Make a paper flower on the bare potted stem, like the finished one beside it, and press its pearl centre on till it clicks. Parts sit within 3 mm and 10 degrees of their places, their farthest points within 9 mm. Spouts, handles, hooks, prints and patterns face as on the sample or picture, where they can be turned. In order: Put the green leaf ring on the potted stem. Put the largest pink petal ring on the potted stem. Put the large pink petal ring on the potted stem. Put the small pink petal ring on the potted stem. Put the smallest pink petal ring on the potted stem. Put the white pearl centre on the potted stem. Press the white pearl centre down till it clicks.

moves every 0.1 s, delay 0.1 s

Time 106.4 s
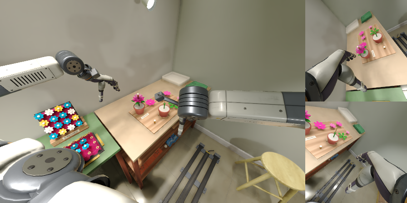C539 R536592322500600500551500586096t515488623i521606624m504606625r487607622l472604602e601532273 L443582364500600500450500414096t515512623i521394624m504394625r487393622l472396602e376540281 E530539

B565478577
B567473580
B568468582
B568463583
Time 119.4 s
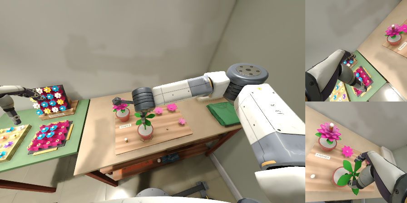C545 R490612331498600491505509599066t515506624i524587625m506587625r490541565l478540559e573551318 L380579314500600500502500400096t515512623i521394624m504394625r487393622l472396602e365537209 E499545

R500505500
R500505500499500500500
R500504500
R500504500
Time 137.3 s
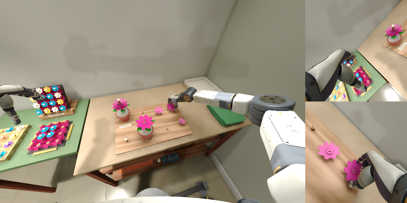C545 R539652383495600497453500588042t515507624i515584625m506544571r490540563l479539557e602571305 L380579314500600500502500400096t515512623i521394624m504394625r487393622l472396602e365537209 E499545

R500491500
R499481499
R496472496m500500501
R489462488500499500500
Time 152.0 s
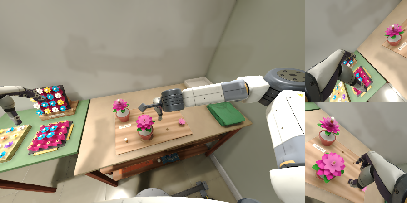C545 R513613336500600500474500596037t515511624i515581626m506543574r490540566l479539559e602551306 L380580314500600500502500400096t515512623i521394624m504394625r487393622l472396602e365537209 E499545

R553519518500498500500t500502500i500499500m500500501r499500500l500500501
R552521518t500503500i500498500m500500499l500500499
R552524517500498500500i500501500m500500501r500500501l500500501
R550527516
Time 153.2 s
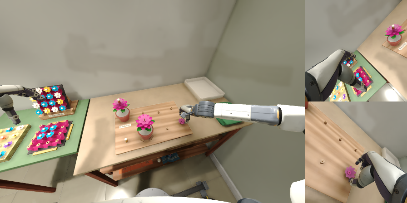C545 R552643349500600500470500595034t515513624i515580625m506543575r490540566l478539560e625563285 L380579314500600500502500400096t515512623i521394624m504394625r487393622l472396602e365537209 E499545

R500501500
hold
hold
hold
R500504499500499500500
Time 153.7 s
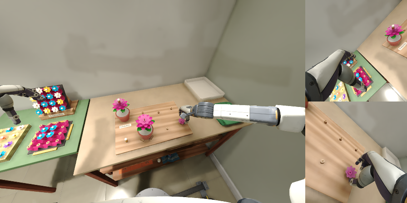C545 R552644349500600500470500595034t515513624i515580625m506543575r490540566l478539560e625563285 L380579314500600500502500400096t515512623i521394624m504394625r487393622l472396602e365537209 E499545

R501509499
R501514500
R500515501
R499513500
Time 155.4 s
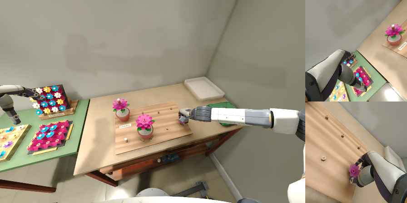C545 R552650349500600500469500595026t515518624i515574625m506543573r490540565l479539559e624566286 L380579314500600500502500400096t515512623i521394624m504394625r487393622l472396602e365537209 E499545

Rt500502500i500498500l500500499
Ri500498500m500500499l500500499
Rt500503500
Ri500497500
hold
R500498500
R500495500
R499486500t500501500i500498500
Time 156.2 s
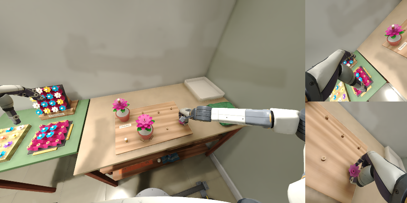C545 R552649349500600500469500595024t515519625i515573626m506543571r490541564l479539558e624566286 L380579314500600500502500400096t515512623i521394624m504394625r487393622l472396602e365537209 E499545

R497475499
R489464496500503500500i500499500m500500501
R478457492500507500500r500500501e494483509
R467454489500510500500l500500501
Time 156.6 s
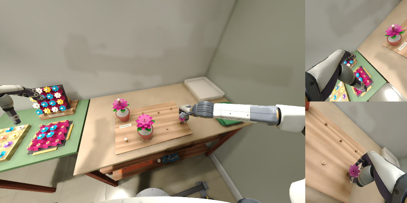C545 R548637347500600500474500596025t515519625i515574626m506543572r490541564l479539558e624561287 L380579314500600500502500400096t515512623i521394624m504394625r487393622l472396602e365537209 E499545

R460456487500511500500
R456462486500512500500m500500501
R453465485500513500500
R451469484500513499500
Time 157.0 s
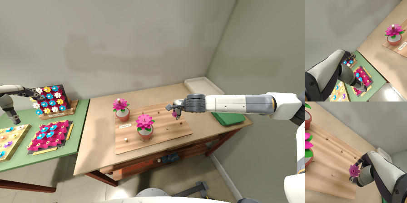C545 R531621342500600500490500599025t515519625i515574626m506543573r490541565l478539559e614556298 L380579314500600500502500400096t515512623i521394624m504394625r487393622l472396602e365537209 E499545

R450471483499513499500
R449474483499512500500
R448475483500512500500
R448478483500510500500
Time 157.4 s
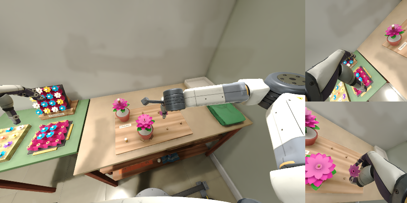C545 R514611336500600500505500600025t515519625i515574626m506543573r490541565l478539559e599553308 L380579314500600500502500400096t515512623i521394624m504394625r487393622l472396602e365537209 E499545

R449482483500507500500
R455488485500504500500
R464496487
R476502492
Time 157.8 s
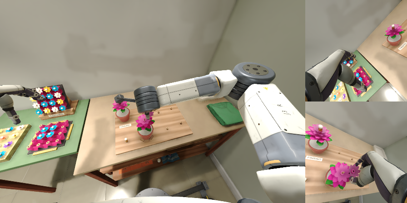C545 R494605329500600500514500599025t515519625i515574626m506543573r490541565l478539559e572549318 L380579314500600500502500400096t515512623i521394624m504394625r487393622l472396602e366537209 E499545

R489508496
R497508499
hold
hold
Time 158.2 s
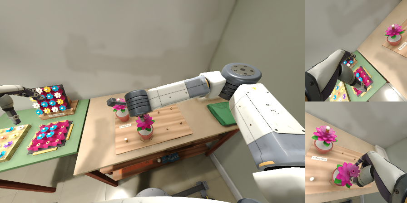C545 R490607328500600500514500599025t515519625i515574626m506543573r490541565l478539559e568550318 L380579314500600500502500400096t515512623i521394624m504394625r487393622l472396602e365537209 E499545

hold
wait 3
R500502501
R500504501
R500505500
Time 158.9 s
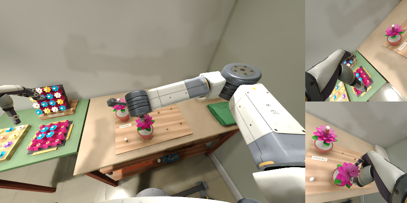C545 R490608328500600500514500599025t515519625i515574626m506543573r490541565l478539559e568551318 L380579314500600500502500400096t515512623i521394624m504394625r487393622l472396602e365537209 E499545

R500506500
R500506500
R500507500
R500507500
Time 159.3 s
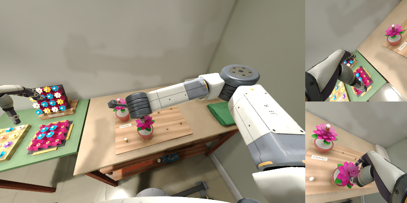C545 R490610328500600500514500599025t515519625i515574626m506543573r490541565l478539559e568552318 L380579314500600500502500400096t515512623i521394624m504394625r487393622l472396602e365537209 E499545

R500507500t500501500
R500503500t500501500i500499500
R500499500t500499500i500501500
R500497500t500496500i500504500
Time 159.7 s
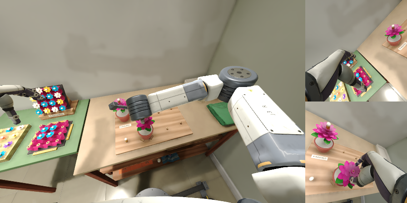C545 R490612328500600500514500599025t515518625i515574626m506543573r490541565l478539559e568553318 L380579314500600500502500400096t515512623i521394624m504394625r487393622l472396602e365537209 E499545

Rt500494500i500506500
Rt500496500i500506500r500500501
Ri500503500m500500501l500500501
hold
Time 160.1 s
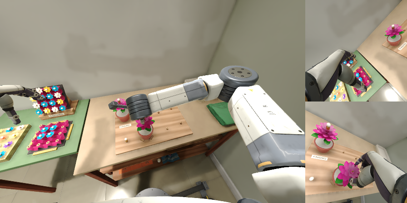C545 R490611328500600500514500599033t515514625i515580626m506543573r490541565l478539559e568553318 L380579314500600500502500400096t515512623i521394624m504394625r487393622l472396602e365537209 E499545

Rl501500501
hold
R500496500t500496500i500503500r500499500
R500489500
R497483499
R491481497
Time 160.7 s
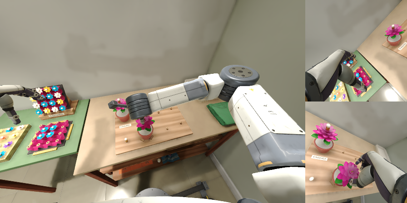C545 R490610328500600500514500599036t515511625i515582626m506543574r490540566l479539560e568552318 L380579314500600500502500400096t515512623i521394624m504394625r487393622l472396602e365537209 E499545

R480488492500497499500t500512500i500490500
R467502487500494498500
R459518483499491497500i500489499
R456530483499490497500i500492499
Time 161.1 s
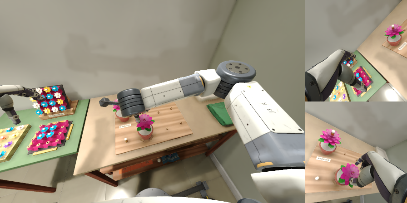C545 R483605325501600500510500599026t515518625i515576626m506543574r490540566l479539560e561549319 L380579314500600500502500400096t515512623i521394624m504394625r487393622l472396602e365537209 E499545

R460537484500489497500t500504500e460534498 Le500499500
R464542485500489497500t500501499i500498500l500500499e466552495
R471547487500491498500t500502499i500498500m500500499r500500499e476566491
R478549491500495499500t500503499m500501500r500501500e483565487
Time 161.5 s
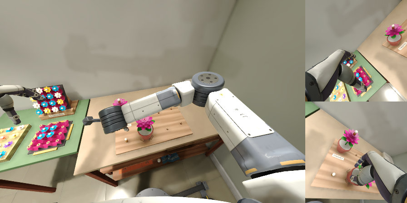C545 R466621318507600500494501600017t515524624i515569625m506543574r490540566l479539559e543568317 L380579314500600500502500400096t515512623i521394624m504394625r487393622l472396602e365537209 E499545

R486546494m500500499r500501499l500500499e491555486
R494540497m500500499e497545486
R498530499501500500500t501500500i500498500m500500501r500500501l500500501e501529490
R501521500t500499500i500501500e502517494
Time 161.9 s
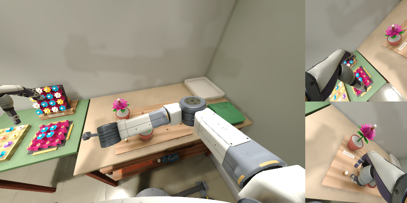C545 R461637316507600500491501600014t515526624i515568625m506543573r490541565l479539558e541583313 L380579314500600500502500400096t515512623i521394624m504394625r487393622l472396602e365537209 E499545

R500510500
hold
R500501500
hold
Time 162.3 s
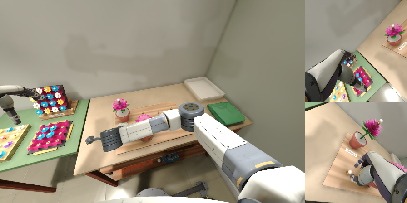C545 R461642316507600501491500600016t515525624i515568625m506544574r490540566l478539560e541588311 L380579314500600500502500400096t515512623i521394624m504394625r487393622l472396602e365537209 E499545

hold
hold
R500504500e501505498
R500509500e502511496
R500515500e503518493
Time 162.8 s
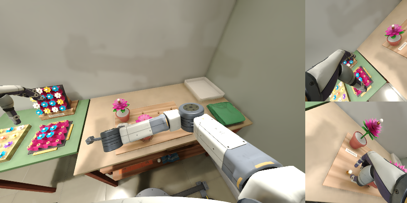C545 R461644316507600500491500600016t515525624i515568625m506544574r490540566l478539560e541590311 L380579314500600500502500400096t515512623i521394624m504394625r487393622l472396602e365537209 E499545

R500516500e502517493
R500514500
R500509500
hold
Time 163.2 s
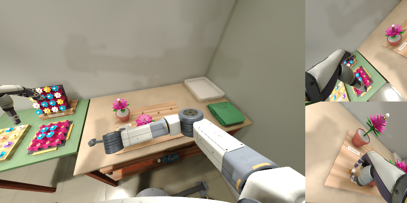C545 R461649316507600500492500600016t515525624i515568625m506544574r490540566l478539560e541594309 L380579314500600500502500400096t515512623i521394624m504394625r487393622l472396602e365537209 E499545

R500501500
hold
Rt500503500i500496500
hold
Ri500496500
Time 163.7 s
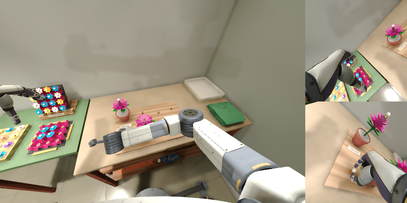C545 R461649316507600500491500600014t515526624i515567625m506544574r490540566l478539560e541594309 L380579314500600500502500400096t515512623i521394624m504394625r487393622l472396602e365537209 E499545

Rt500503500i500496500
Ri500496500
Rt500503500i500496500
Rt500503500i500495500
